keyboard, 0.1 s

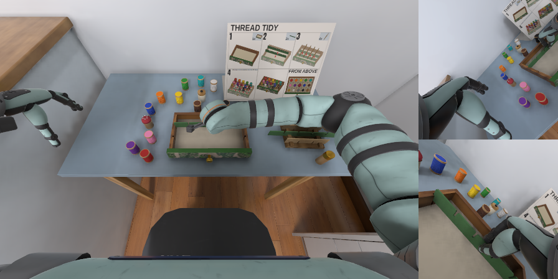R 1 480 366, -1 100 8, -6 -8 100, 0, tips 14 32 105, 18 44 106, 4 43 106. L -321 274 207, 0 100 0, 0 0 -100, 81, tips 13 10 103, 18 -89 104, 3 -89 105. Base. Head 0 52. Camera 532, 0 86 52, 100 0 0

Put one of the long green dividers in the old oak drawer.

R> f5
